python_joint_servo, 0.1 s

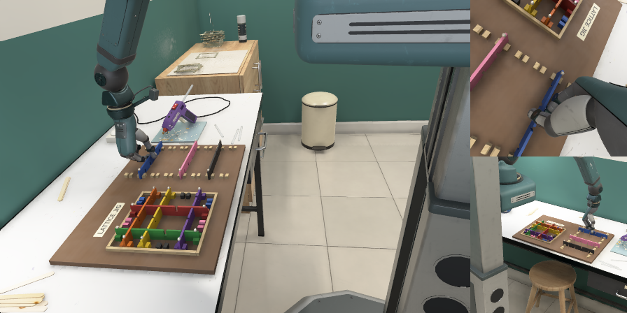R joints 1 83 64 33 -94, 612 -46 794, 4 -60 -80, -4 80 -60, 0, tips 39 47 120, 21 49 122, 6 40 64. Torso joints 820. Base. Camera 38 565 1219, 39 -78 -50, -91 -40 -8
arm.servo_j([0.021, 1.452, 1.120, 0.567, -1.646])
arm.gripper.move(0.000)
arm.move_thumb(0.039, 0.047, 0.120)
arm.move_index(0.021, 0.049, 0.122)
arm.move_middle(0.006, 0.040, 0.064)
torso.move(0.820)
base.move(0.000, 0.000, 0.000)

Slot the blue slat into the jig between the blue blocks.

arm.servo_j([0.022, 1.446, 1.125, 0.568, -1.647])
arm.move_thumb(0.037, 0.047, 0.120)
arm.move_index(0.021, 0.048, 0.122)
